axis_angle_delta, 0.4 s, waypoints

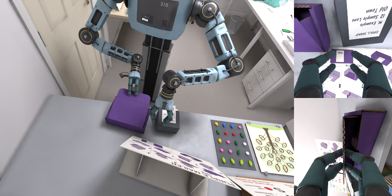R 391 0 895, 93 27 -25, -25 -2 -97, 0, tips 18 -5 129, 19 8 129, -19 8 129, -19 -5 128. L 501 186 908, 45 4 -89, -7 100 0, 37, tips 19 27 131, 19 -26 131, -19 -27 131, -19 27 131. Base. Camera 880 176 1582, -58 -11 -81, -32 94 10

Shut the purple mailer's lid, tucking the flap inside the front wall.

right position: -0.1 0.0 0.1; rotation: 0.13 -0.97 0.18 1.5; thumb: 0.0 1.7 -1.0; index: 0.0 -2.7 -1.8; middle: 0.0 -2.7 -1.8; ring: 0.0 2.3 -1.6
left position: 5.3 -2.6 -1.3; rotation: -0.07 1.00 0.01 11.7; gripper: 4.9; thumb: 0.0 0.6 0.0; index: 0.0 -0.6 0.0; middle: 0.0 -0.6 0.0; ring: 0.0 0.6 0.0
base: 0.0 0.0 0.0
